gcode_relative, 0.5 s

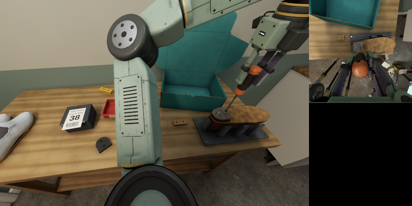R 508 -312 307, 2 -2 -100, -1 -100 2, 32. Base. Head -4 46. Camera 236 -5 499, 69 -5 -72, -7 -100 0

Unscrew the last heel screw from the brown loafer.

G91 G1 X-2.1 Y0.7 Z0.0 A-1.0 B1.5 C55.6 S23.5
